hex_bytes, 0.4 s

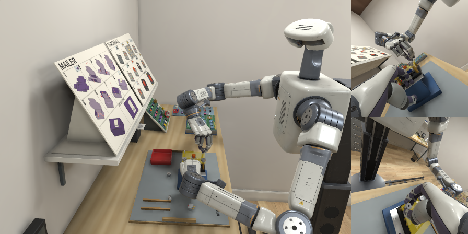R 132 578 1135, 0 100 0, 58 0 -81, 12, tips 14 33 124, 24 59 125, 6 62 125, -10 43 56, -22 42 51. L 86 644 1010, 1 81 59, -4 59 -81, 28, tips 15 -25 125, 24 -68 125, 7 -69 125, -10 -40 66, -21 -39 60. Base. Camera 1579, 1 36 93, 100 -2 0

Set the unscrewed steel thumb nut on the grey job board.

8E16D66D87EC80E8E2FFF8008008008008008008008008008008008008008008007F6706610800800800BFC8008008008008008008077A481E800800800800800800800800800
